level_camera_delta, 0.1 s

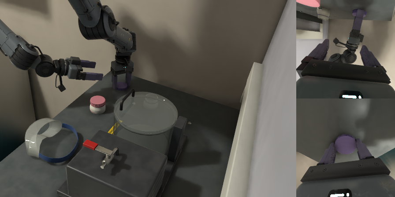R -49 698 1096, 0 100 0, -85 0 -52, 60. L -154 579 997, 88 24 42, -43 0 90, 94. Base. Camera 714, 7 57 82, 99 -12 0

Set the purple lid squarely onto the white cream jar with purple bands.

R501486498500490500490 L500500500 B500500500
